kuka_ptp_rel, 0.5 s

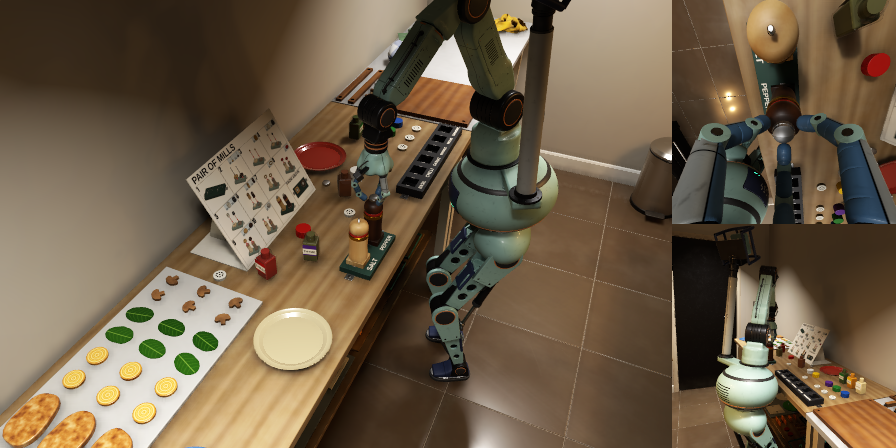R joints -39 17 112 -5 46 101, 337 274 169, 0 0 -100, 51 -86 0, 35, tips 0 -26 146, 22 13 146, -22 13 146. Torso joints 294. Base. Camera 377 1540 1088, 4 -78 -63, -100 -4 -1

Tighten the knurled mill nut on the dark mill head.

PTP_REL {A1 -0.12, A2 0.00, A3 -0.02, A4 -0.19, A5 0.13, A6 -59.98}
GRIP(34.5)
SET_middle({middle_x 0.4, middle_y -0.9, middle_z 0.2})
